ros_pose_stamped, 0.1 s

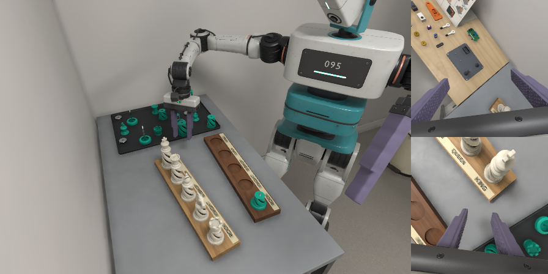R 405 -434 900, 13 4 -99, 24 -97 0, 49. L 701 186 1220, 55 -14 -82, 38 -83 40, 128. Camera 1008 80 1506, -65 -44 -62, -55 84 -1
right_pose: {position: {x: 0.4047, y: -0.4336, z: 0.9003}, orientation: {x: -0.990, y: -0.122, z: -0.065, w: 0.010}}
right_gripper: {position: 0.0488}
left_pose: {position: {x: 0.7009, y: 0.1864, z: 1.2202}, orientation: {x: 0.922, y: 0.246, z: 0.260, w: 0.148}}
left_gripper: {position: 0.1280}

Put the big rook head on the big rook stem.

right_pose: {position: {x: 0.3929, y: -0.4844, z: 0.8983}, orientation: {x: -0.991, y: -0.127, z: -0.047, w: 0.006}}
left_pose: {position: {x: 0.7010, y: 0.1864, z: 1.2202}, orientation: {x: 0.922, y: 0.247, z: 0.260, w: 0.148}}
